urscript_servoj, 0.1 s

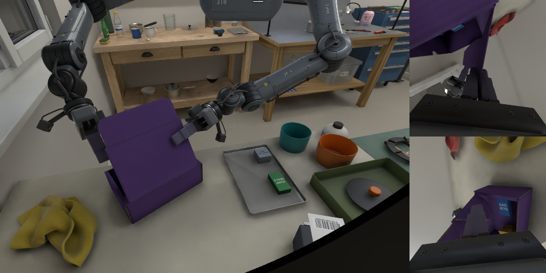R joints 66 58 -85 73 -28 17 -26, 662 -345 157, 56 52 -64, -46 -45 -76, 0. L joints 54 10 -100 78 25 -24 26, 577 -177 157, 72 -67 -20, 64 52 56, 9. Torso joints 700. Camera 1052 -50 533, -79 -8 -60, -9 100 -1
servoj([1.1498, 1.0117, -1.4806, 1.2754, -0.4821, 0.2997, -0.4601]) # right
rq_move(255) # right
servoj([0.9369, 0.1820, -1.7412, 1.3593, 0.4406, -0.4126, 0.4468]) # left
rq_move(230) # left
set_torso([0.700])

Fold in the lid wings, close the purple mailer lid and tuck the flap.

servoj([1.1893, 1.1243, -1.4477, 1.4411, -0.5446, 0.2668, -0.4240]) # right
rq_move(220) # right
servoj([0.9370, 0.1774, -1.7429, 1.3551, 0.4382, -0.4238, 0.4394]) # left
rq_move(255) # left
